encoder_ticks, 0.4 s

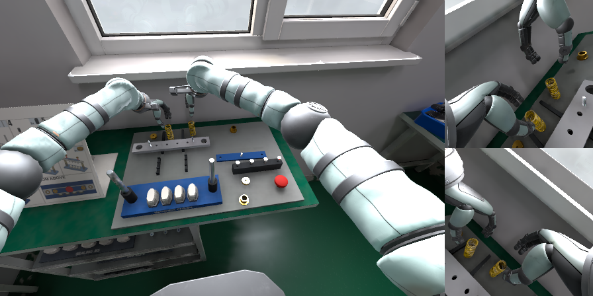R joints 89 20 -62 49 78 -71 68, 691 12 154, -3 17 -99, 100 8 -2, 42, tips 13 12 105, 20 66 105, 6 66 106. L joints 78 36 -58 56 89 -60 38, 694 111 108, -6 -21 -98, -96 28 0, 41, tips 13 -12 105, 20 -66 106, 5 -66 105. Torso joints 229. Base. Head -9 41. Camera 152 -13 550, 64 -12 -76, -16 -99 2
3064,2276,1347,2608,2932,1243,2821,42,13,12,105,20,66,105,6,66,106,2930,2455,1392,2690,3061,1366,2476,41,13,-12,105,20,-66,106,5,-66,105,229,0,0,2048,1943,2514

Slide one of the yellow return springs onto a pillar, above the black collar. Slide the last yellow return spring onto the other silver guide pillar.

3043,2204,1335,2479,2863,1335,2834,42,13,12,105,20,66,105,6,66,106,2930,2455,1392,2691,3062,1366,2476,41,13,-12,105,20,-66,106,5,-66,105,229,0,0,2048,1943,2514
